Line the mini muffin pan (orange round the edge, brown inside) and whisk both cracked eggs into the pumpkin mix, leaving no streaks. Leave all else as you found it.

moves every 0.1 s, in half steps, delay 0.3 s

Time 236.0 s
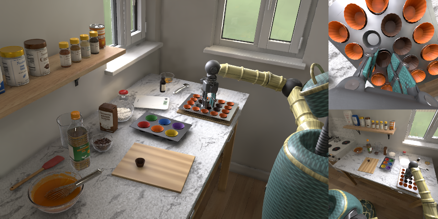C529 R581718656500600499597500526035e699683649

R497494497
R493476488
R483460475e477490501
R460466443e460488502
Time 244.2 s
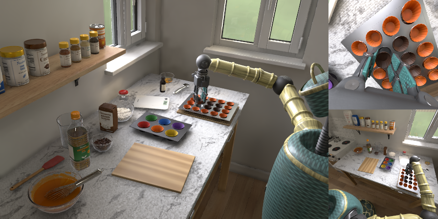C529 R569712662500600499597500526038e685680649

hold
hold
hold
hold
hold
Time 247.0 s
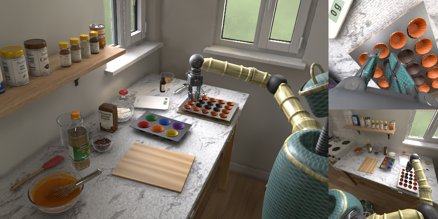C529 R558713668501600499597499526026e676678648

R497510499
R500500500503500501508
R501476497
R501454497500500500511
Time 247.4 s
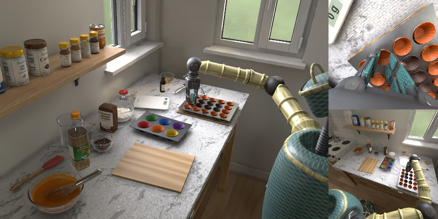C529 R556718668501600499597500526026e673681649

R499446498
R499454498
R499472498
hold
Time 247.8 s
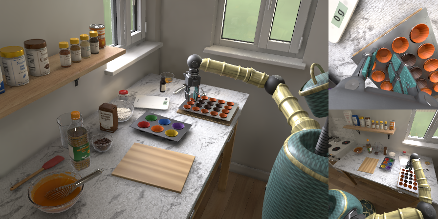C529 R556712668500600500597500526040e673679648

hold
hold
R504476494507494506500
R507454486516488511500
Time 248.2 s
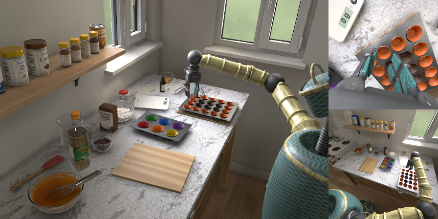C529 R556707668500600500597500526040e672676648

R509438470523484514500
R504438453527480517500
R497446434528478520500e541492500
R493456418528478520500e535498500
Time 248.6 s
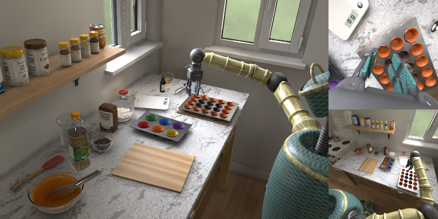C529 R557701667495600507595503532040e675675648

R490462411530478520500
R489464409530478520500
R491466408528478519500
R491466408528476519500
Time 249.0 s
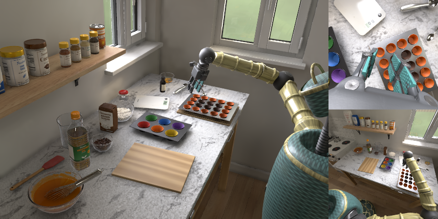C529 R557690652477594527587507548040e683672647

R488466407528476519500e506492498
R488464407528478519500e499492498
R490464406528478520500e497490497
R491466408528478520500
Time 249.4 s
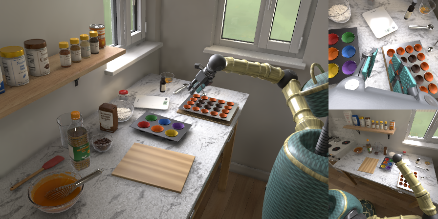C529 R555683632458581541576507564040e687669647

R492472421524480516500
R491478439518484512500
R494490466509492507500
R499504487
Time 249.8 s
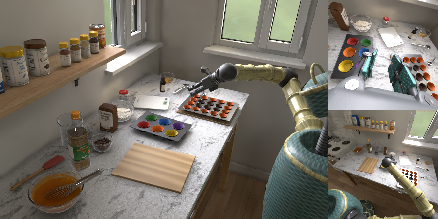C529 R553675612440564548564502577040e687667646

R500508500500498500500
hold
hold
hold
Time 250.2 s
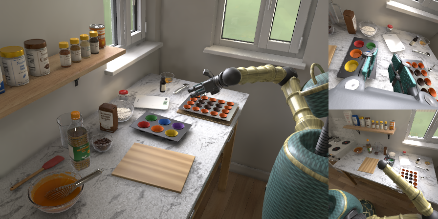C529 R552674605435558549560500580040e685665645

hold
Re508478492
R499500498e516462487
Re518458486
Re518460486
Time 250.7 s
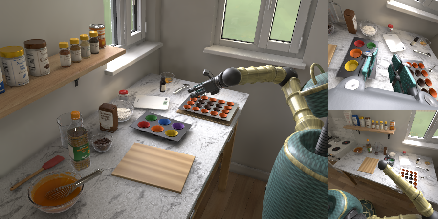C529 R552674605435558548559500580040e686665646

Re517458484
Re516460482
Re518458481
R499498498e515458480
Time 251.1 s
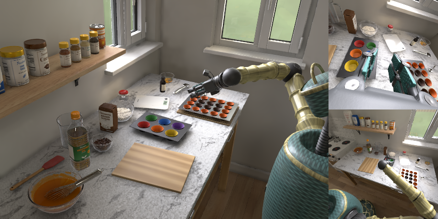C529 R552674605435558549559500580040e689656643

Re513458479
Re515458478
Re514458477
Re513458475
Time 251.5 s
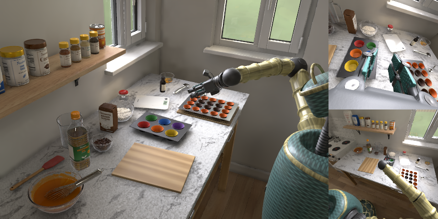C529 R552674606435558549559500580040e693647639

R499500498e512456473
Re512456473
Re511454471
Re511454469
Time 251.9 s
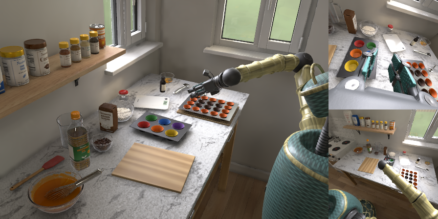C529 R552674606435558549560500580040e696638634

Re510454467
Re509454466
Re508452462
R499500498e507452460
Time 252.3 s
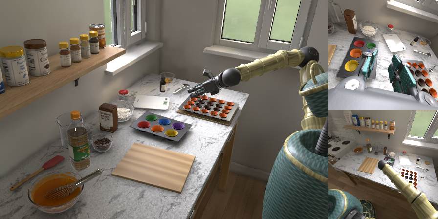C529 R552674606435558549559500580040e699629627

Re505462467
hold
hold
R500500500
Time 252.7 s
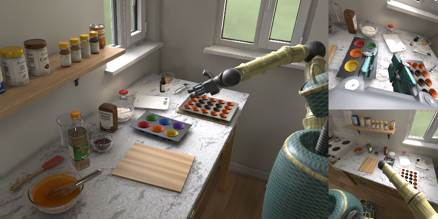C529 R552674606435558548559500580040e700618619

hold
hold
hold
B500500495
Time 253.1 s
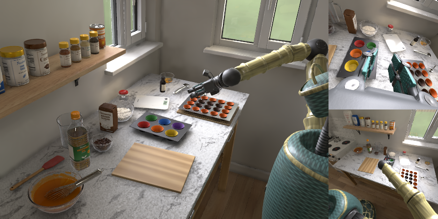C529 R552674606435558548560500580040e701616617

B500500486
B500500476
R503498501 B500500466
R503500501 B500500456
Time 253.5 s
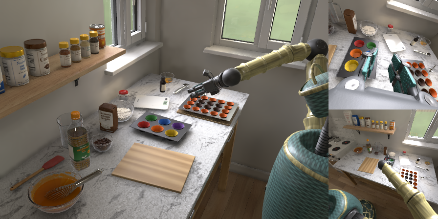C529 R552674606435558549560500580040e701616617

B500500447
R502498499 B500500440
R502498499 B500500433
B500500428
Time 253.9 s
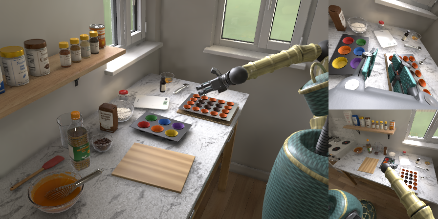C529 R567674617440558555568500574040e716616613

B500500424
B500500421
B500500421
B500500421
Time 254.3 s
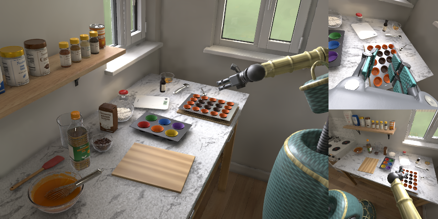C529 R600674633452558566581500559040e745616600

R500500500 B500500422
B500500426
B500500431
B500500436
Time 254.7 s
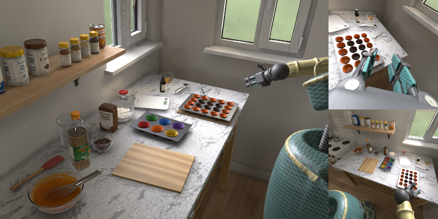C529 R642674644469558575592500538040e775617578

B500500443
R497498499 B500500452
R496500500 B500500461
B500500470
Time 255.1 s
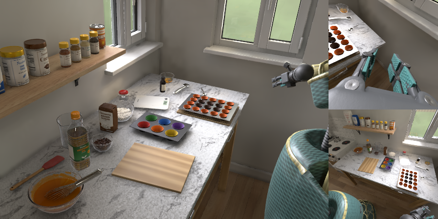C529 R681674646486558580598500518040e797617552

B500500480
R496500502
B506500499
B517500501
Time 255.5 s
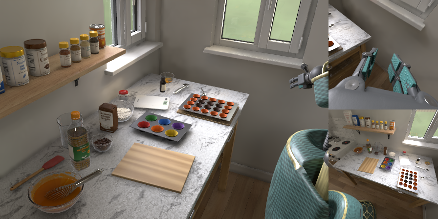C529 R703674642496558581600500505040e806617535

B530500500
R500504504 B542500499
B551500499
B557500500
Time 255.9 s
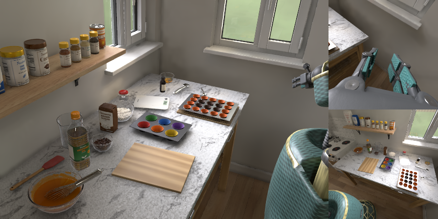C529 R704673645497558582600500504040e807616537

B561500500
B561500500
B558500500
B552500500
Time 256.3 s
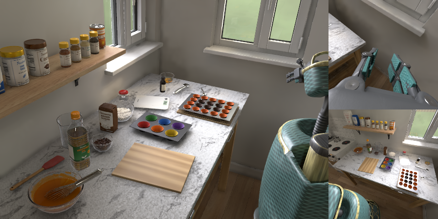C529 R703674666497558581600500504040e805616558

B542500500
B530500500
B516500500
B505500502
